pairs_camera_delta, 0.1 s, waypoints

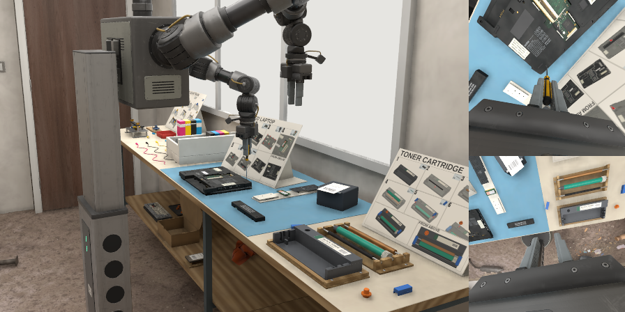R 195 -176 1616, 0 97 24, 48 21 -85, 30. L 54 -16 2153, 0 97 24, 54 -20 82, 14. Base. Camera 1457, 0 -97 -24

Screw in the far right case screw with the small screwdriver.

R: position x=+0 y=+0 z=+0 rotation rx=-0.3 ry=+0.3 rz=+0.4 | L: position x=+1 y=+1 z=+2 rotation rx=+0.1 ry=-40.0 rz=-9.7 grip=-14 | base forward=+0 left=+0 turn_left=-0.1
